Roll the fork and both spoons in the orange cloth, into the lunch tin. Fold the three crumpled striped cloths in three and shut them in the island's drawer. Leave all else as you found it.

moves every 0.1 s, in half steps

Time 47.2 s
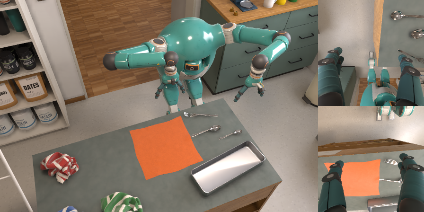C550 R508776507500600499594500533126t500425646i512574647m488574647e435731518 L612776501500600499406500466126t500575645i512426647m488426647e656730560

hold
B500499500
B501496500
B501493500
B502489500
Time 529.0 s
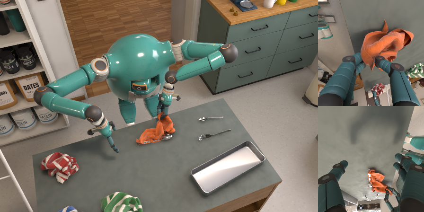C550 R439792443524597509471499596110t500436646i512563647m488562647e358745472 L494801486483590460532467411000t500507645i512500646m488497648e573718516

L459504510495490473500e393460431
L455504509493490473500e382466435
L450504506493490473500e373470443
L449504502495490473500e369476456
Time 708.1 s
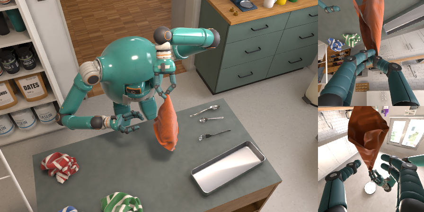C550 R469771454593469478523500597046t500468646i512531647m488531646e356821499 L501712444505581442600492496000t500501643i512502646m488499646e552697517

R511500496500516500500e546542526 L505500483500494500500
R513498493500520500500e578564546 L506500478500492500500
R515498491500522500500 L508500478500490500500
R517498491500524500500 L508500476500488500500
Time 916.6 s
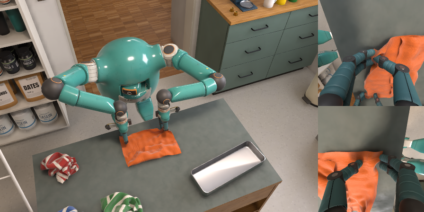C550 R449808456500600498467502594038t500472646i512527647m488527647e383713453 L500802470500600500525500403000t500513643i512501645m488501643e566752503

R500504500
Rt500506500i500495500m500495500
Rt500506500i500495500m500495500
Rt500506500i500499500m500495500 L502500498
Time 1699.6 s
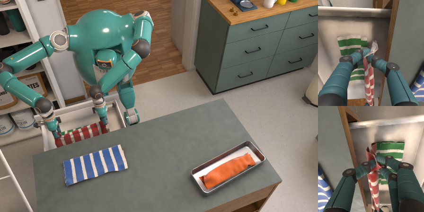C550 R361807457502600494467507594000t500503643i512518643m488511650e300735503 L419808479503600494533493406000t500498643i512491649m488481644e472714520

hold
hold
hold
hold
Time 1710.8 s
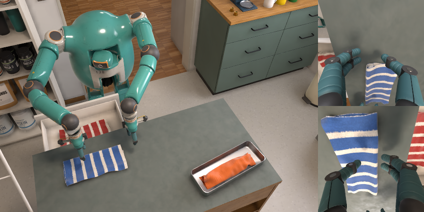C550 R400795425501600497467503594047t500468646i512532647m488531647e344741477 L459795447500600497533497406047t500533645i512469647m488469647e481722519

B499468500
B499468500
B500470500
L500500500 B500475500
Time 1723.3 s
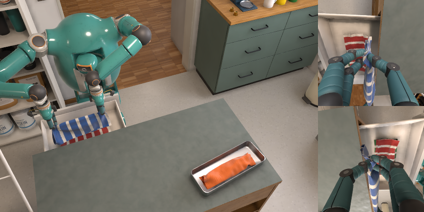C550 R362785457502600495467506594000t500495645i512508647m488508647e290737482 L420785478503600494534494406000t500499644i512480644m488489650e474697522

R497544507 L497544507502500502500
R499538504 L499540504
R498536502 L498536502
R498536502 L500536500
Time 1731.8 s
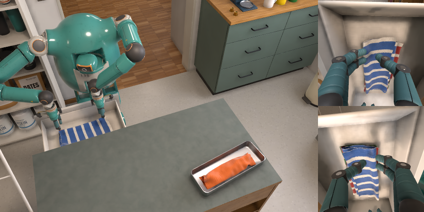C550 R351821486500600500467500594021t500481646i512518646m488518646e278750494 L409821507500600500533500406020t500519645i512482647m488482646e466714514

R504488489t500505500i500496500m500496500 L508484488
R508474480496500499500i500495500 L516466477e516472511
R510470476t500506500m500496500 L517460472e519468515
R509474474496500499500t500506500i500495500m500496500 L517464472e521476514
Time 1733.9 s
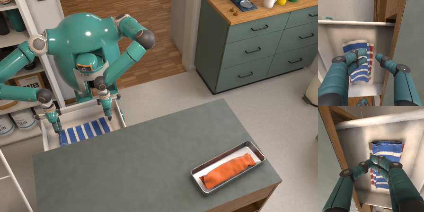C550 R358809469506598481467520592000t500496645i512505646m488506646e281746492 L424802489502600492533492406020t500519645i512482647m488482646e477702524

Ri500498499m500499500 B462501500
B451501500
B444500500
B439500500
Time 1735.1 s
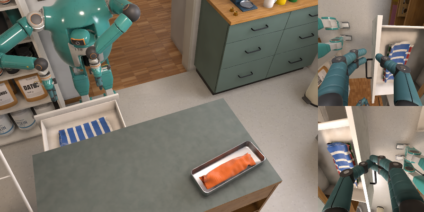C550 R339809525507598480467521592000t500496645i512505646m488506646e261746548 L404801545503600492533491406020t500519645i512482647m488482646e458702580

hold
hold
hold
hold
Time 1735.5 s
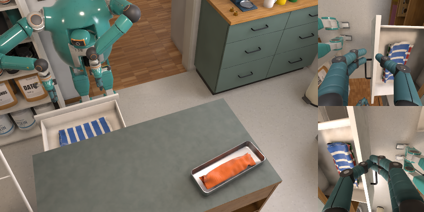C550 R339809524507598481467521592000t500496645i512505646m488506646e261746547 L405801544502600492533491406020t500519645i512482647m488482646e458702579

hold
hold
R500504500498500498500
R498518502487500496500
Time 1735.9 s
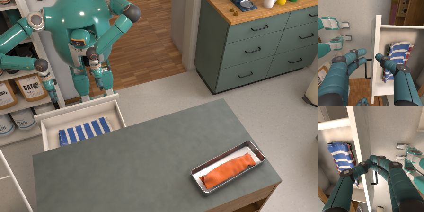C550 R339810524508597479468523592000t500496645i512505646m488506646e261746548 L405801544502600492533492406020t500519645i512482647m488482646e458702579

R497536505476498492500
R497544505469496490500
R496542503467496488500
R499540504469498488500
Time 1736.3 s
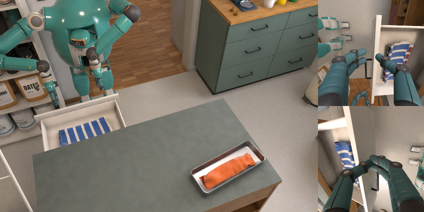C550 R339818524516589458468545584000t500496645i512505646m488506646e257752553 L405801544502600492533492406020t500519645i512482647m488482646e458702579

R499538504469498488500
R500536500467498488500
R500536498467500488500
R501536496469500488500
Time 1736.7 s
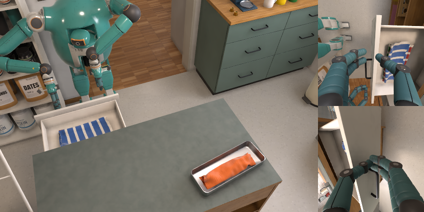C550 R339826524524576439473565571000t500496645i512505646m488506646e253761561 L405801544502600492533492406020t500519645i512482647m488482646e458702579

R502532491469500488500
R502528489469500490500
R502524489469500490500
R505520485471500489500
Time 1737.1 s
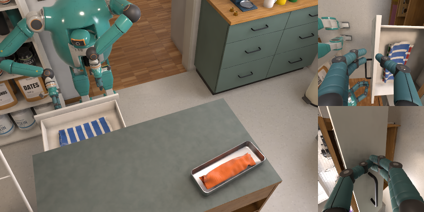C550 R340832521530558424479581554000t500496645i512505646m488506646e252771570 L405801544502600492533492406020t500519645i512482647m488482646e458702579

R507516482476500490500
R504508487485500495500
hold
hold
hold
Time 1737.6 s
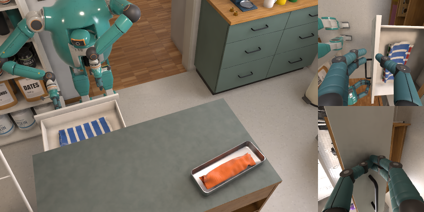C550 R341833519531550419482587546000t500496645i512505646m488506646e253776574 L405801544502600492533492406020t500519645i512482647m488482646e458702579

R501500496
R503500493
R504500491
R504500491
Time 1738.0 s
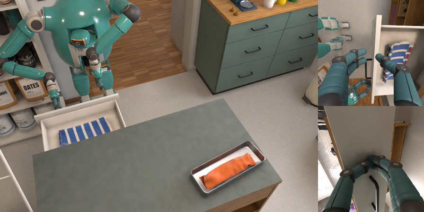C550 R341833518531550419482587547000t500497644i512505646m488506646e253776573 L405801544502600492533492406020t500519645i512482647m488482646e458702579

R504500487t500505498i500495498m500496498
R505500485t500501500i500498500m500499500
R505500485t500503499i500496499m500497499
R507500482498500498500t500501500i500498499m500499500
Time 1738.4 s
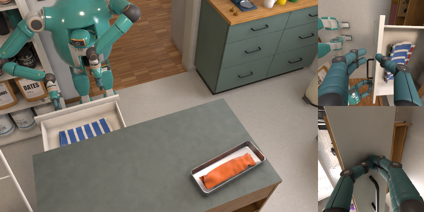C550 R342833515531550419482587546000t500498644i512505647m488506646e254776572 L405801544502600492533492406020t500519645i512482647m488482646e458702579

R507500482t500501500
R508500480t500500501
R508500478t500501500
R510500476t500499500i500498499m500499499
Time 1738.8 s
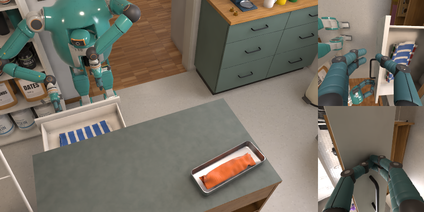C550 R344833511532549419482587546000t500498645i512505646m488506646e256777570 L405801544502600492533492406020t500519645i512482647m488482646e458702579

R509500474
R511500471498500500500
R512500469t500501500
R512500467
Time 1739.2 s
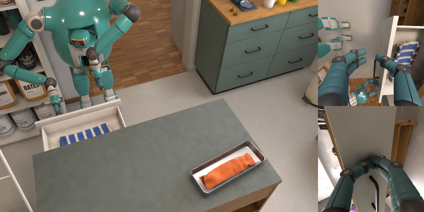C550 R346833505532548418482588545000t500498644i512505646m488506646e258778567 L405801544502600492533491406020t500519645i512482647m488482646e458702579

R514500465498500498500
R513500463t500499500
R515500460
R516500458
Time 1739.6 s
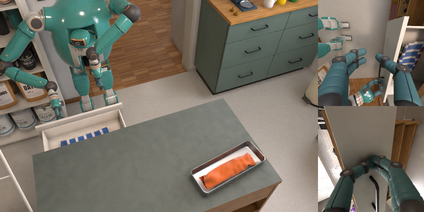C550 R349833498532547418483588544000t500498644i512506646m488506646e262778564 L405801544502600492533491406020t500519645i512482647m488482646e458702579

R516500456498500500500
R516500456498500498500
R516500458
R514500459
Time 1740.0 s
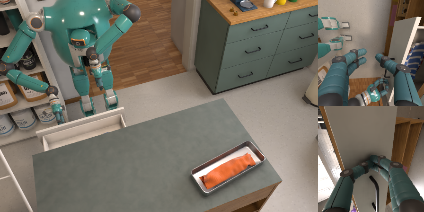C550 R353833488532546418483589543000t500498644i512505646m488506646e268779559 L405801544502600492533491406020t500519645i512482647m488482646e458702579

R514500459498500500500
R515500460
R513502463t500502500i500496499m500496499
R513502463498500498500t500499500i500498499m500498499
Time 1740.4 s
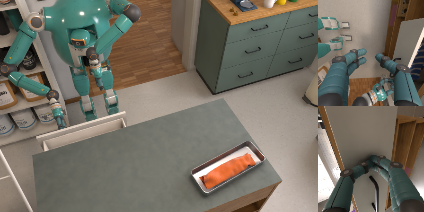C550 R356833480532545417483589542000t500498644i512505646m488506646e272779556 L405801544503600492533491406020t500519645i512482647m488482646e458702579

R515502460
R515500460m500499500
R515500460
R513500463498500500500
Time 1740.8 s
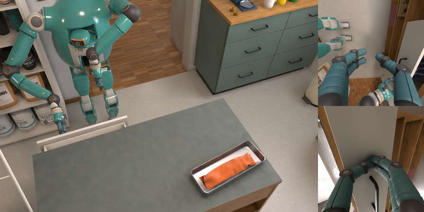C550 R359833472533545417484590541000t500498643i512505646m488506646e277779553 L405801544502600492533492406020t500519645i512482647m488482646e458702579

R513500463
R514500465498500498500
R512502465
R512502467
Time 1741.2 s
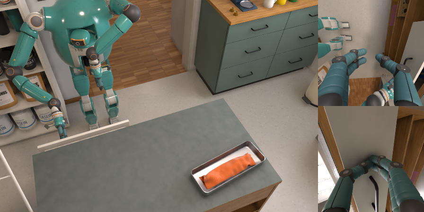C550 R362833465533543416484590540000t500497643i512505646m488506646e282780550 L405801544502600492533491406020t500519645i512482647m488482646e458702579

R511500471
R510500476498500500500
R510500478
R508500478
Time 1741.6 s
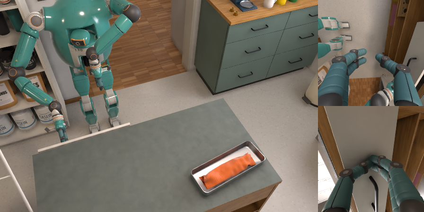C550 R364833460533542416484591539000t500498643i512505646m488506646e286780548 L405801544502600492533492406020t500519645i512482647m488482646e458702579

R508500478t500500501
R508502480
R507502482
R505500485
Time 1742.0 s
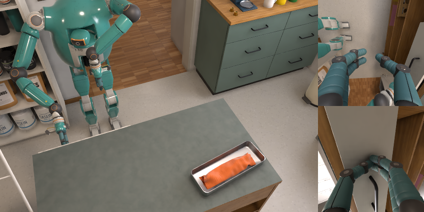C550 R365833456533542416484591539000t500498644i512505646m488506646e290779546 L405801544502600492533491406020t500519645i512482647m488482646e458702579

R505502485
R506502487
R504502489
R504500489
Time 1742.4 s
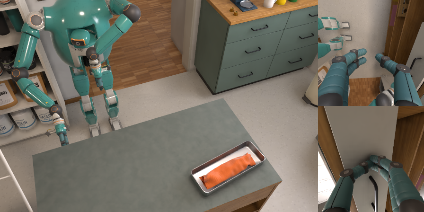C550 R366833453533542416484591539000t500498644i512505646m488506646e292779545 L405801544502600492533492406020t500519645i512482647m488482646e458702579

hold
hold
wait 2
R502502498
R501502496i500499500
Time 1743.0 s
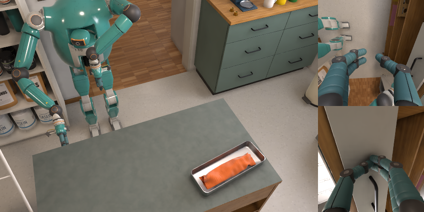C550 R367833452533542416484591539000t500498644i512505646m488506646e293779545 L405801544502600492533491406020t500519645i512482647m488482646e458702579

R503502493
R502502491
R503502493t500503498i500495498m500495498
R503502493t500512492i500488494m500488494
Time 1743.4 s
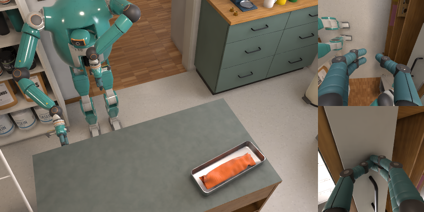C550 R367833451533542416484591539000t500498643i512505646m488505646e294779545 L405801544502600492533492406020t500519645i512482647m488482646e458702579

R503500493t500508495i500492496m500492496
R503500493t500501500i500498499m500498499
R503500493t500502500i500497499m500498499
R502500491t500511494i500489495m500490495
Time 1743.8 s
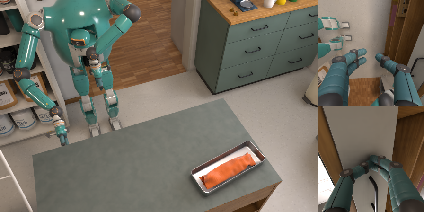C550 R367833450533543416484591539000t500499643i512505646m488505646e295779544 L405801544502600492533492406020t500519645i512482647m488482646e458702579

R502500491t500520488i500482491m500483491
R503500493t500520488i500481490m500482491
R503500493
R503498493500500498500
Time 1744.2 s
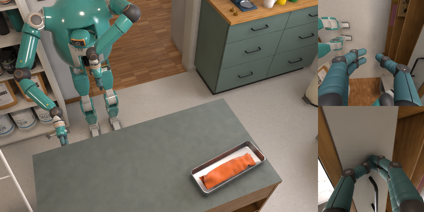C550 R368833449533543416484590540000t500502642i512503645m488503645e297779544 L405801544502600492533492406020t500519645i512482647m488482646e458702579

R503498493
R503500493
R502500491t500517489i500483491m500485492
R502500491
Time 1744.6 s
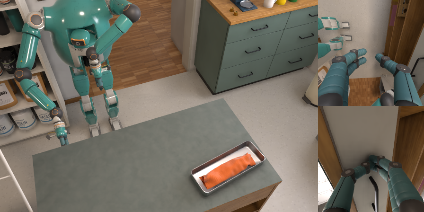C550 R368833448533542416485591539000t500502642i512503645m488503645e298779544 L405801544502600492533491406020t500519645i512482647m488482646e458702579

R503500493t500512492i500487493m500489494
R503500493t500506496i500492496m500494497
R503500493t500500499i500497499m500499499
R503500493t500496501i500501501m500502501
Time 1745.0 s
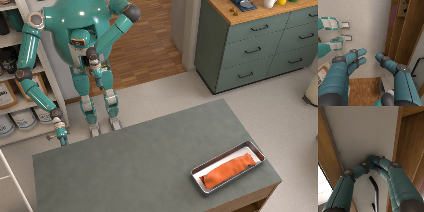C550 R369833447533542416485591539000t500499643i512504646m488505645e299778543 L405801544502600492533491406020t500519645i512482647m488482646e458702579

R503500493
R502500491t500506497i500494497m500494497
R502500491t500515491i500486492m500486493
R500500500t500519488i500482490m500483491
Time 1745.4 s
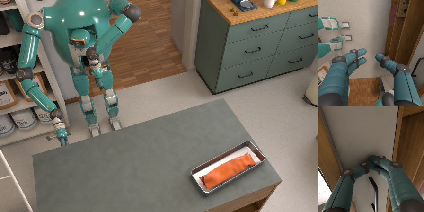C550 R369834446533542416485591540000t500501642i512504645m488504645e300778543 L405801544502600492533492406020t500519645i512482647m488482646e458702579

hold
hold
Rt500517490m500485492
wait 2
R494498513502500502500t500517489
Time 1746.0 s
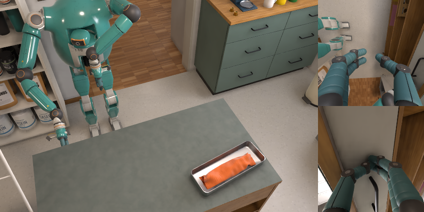C550 R369833446533542416485591540000t500502642i512502645m488503645e299778543 L405801544502600492533492406020t500519645i512482647m488482646e458702579

R489496529t500514490i500486493m500487493
R486496535504500501500t500508495i500491496m500492496
R490496531504502501500t500502498i500496498m500497498
R493498518t500496501i500501500m500502501
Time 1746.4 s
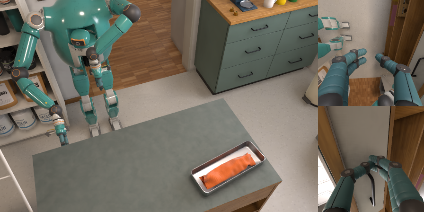C550 R366832453532545417484589542000t500501642i512503645m488504645e293777544 L405801544502600492533492406020t500519645i512482647m488482646e458702579

R499500506502500502500t500495502i500502501m500503501
Rt500496501
hold
R497500505t500496501i500501500 Lt500504500i500496500m500496500
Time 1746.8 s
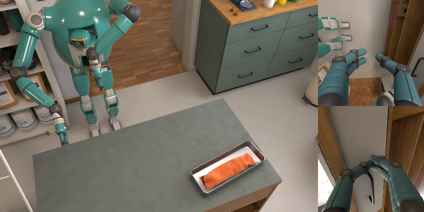C550 R366833453532546417483589543000t500498642i512504646m488506646e292777544 L405801544502600492533492406020t500519645i512482647m488482646e458702579

R490494524504500501500t500487503i500511502m500511502 Lt500513500i500488500m500487500
R483488548511500504500t500469504i500528503m500525503 Lt500521500i500480500m500479500
R479482559515498505500t500463503i500533502m500530502 Lt500521500i500479500m500479500
R479480559516498507500t500468500i500530499m500529499
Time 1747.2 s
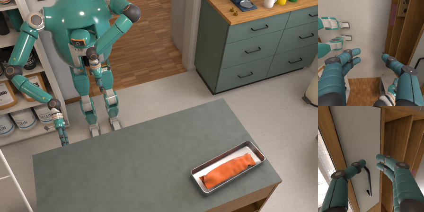C550 R363830462531552420481585549036t500473646i512526649m488525649e284772544 L405801544502600492533492406056t500537646i512465647m488464647e458702579

R480480557516500507500t500482499
R480478557515500505500
R480476557515500505500
R482474554515500505500m500501500
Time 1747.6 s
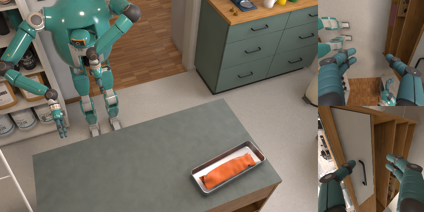C550 R358826475528562427477578558071t500455645i512544647m488543647e276765544 L405801544502600492533492406069t500544646i512458647m488458646e458702579

R484470552515500505500
R481468550515500505500t500501500i500499500
R482466552516498507500
R484464552516498507500
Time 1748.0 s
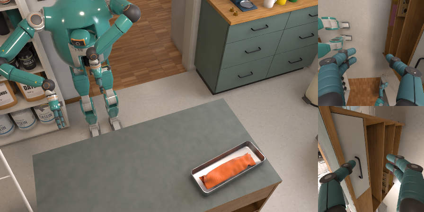C550 R354819487525571434474570566071t500455645i512544647m488544647e270756544 L405801544502600492533492406069t500544646i512457647m488457646e458702579

R483462550515500505500
R483460548515500505500
R485456548515500505500
R486460543515500505500
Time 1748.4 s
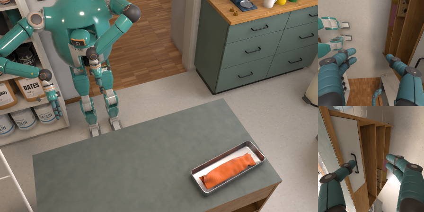C550 R350810499522580444471560574071t500456645i512543647m488544647e264745545 L405801544502600492533492406069t500544646i512457647m488457646e458702579

R491476526511500504500
R498492509
hold
hold
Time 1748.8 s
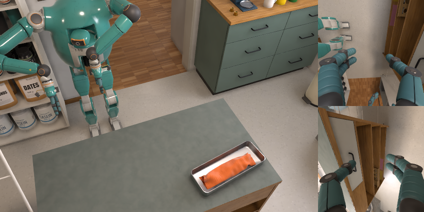C550 R349808502521582447470557576071t500456645i512543647m488544647e264744545 L405801544502600492533492406069t500544646i512457647m488457646e458702579

hold
hold
hold
hold
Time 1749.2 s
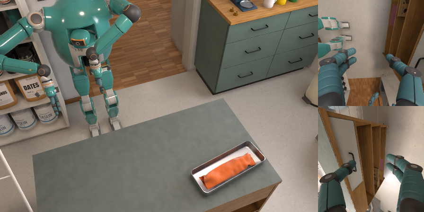C550 R349808502521582446470557576071t500456645i512543647m488544647e264744545 L405801544502600492533492406069t500544646i512457647m488457646e458702579

hold
hold
hold
hold
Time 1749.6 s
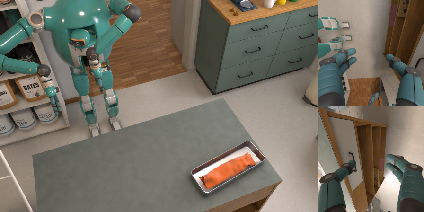C550 R349808502521582446470557576071t500456645i512543647m488544647e264744545 L405801544502600492533492406069t500544646i512457647m488457646e458702579

done
